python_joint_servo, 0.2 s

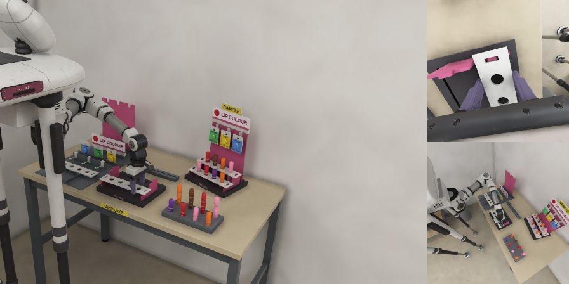R joints -29 95 109 131 99 72 -12, 532 -193 54, 0 0 -100, -100 0 0, 53. Torso joints 675. Base. Camera -721 -1113 948, 84 38 -39, 44 -89 8
arm.servo_j([-0.514, 1.661, 1.905, 2.287, 1.726, 1.263, -0.210])
arm.gripper.move(0.053)
torso.move(0.675)
base.move(0.000, 0.000, 0.000)

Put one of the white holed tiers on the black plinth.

arm.servo_j([-0.510, 1.652, 1.919, 2.282, 1.742, 1.257, -0.213])
arm.gripper.move(0.044)
